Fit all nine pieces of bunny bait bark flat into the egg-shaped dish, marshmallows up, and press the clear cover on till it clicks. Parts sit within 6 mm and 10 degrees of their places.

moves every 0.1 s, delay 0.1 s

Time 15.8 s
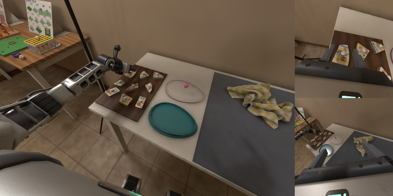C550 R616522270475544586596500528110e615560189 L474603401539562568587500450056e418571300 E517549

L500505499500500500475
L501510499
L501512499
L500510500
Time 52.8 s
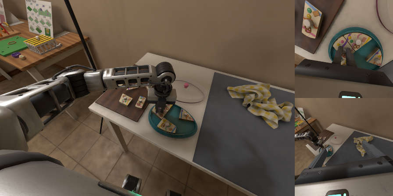C550 R616522270475544586596500528110e615560189 L514611325500600500600500494014e442558315 E517549

L499501500500500500513
hold
hold
L501498500
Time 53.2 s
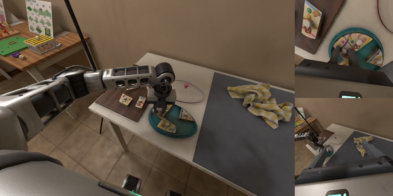C550 R616522270475544586596500528110e615560189 L514612325500600500600500494027e442559315 E517549

L500488500
L498476501501499500500
L488469505502494500500
L477468510503490500529
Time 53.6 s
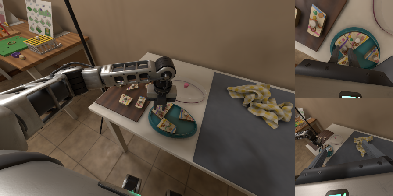C550 R616522270475544586596500528110e615560189 L513606325500600501600500495027e442556316 E517549

L469479514504486500500
L464492516505483501500
L462499517506483501500
L462500517506483502500
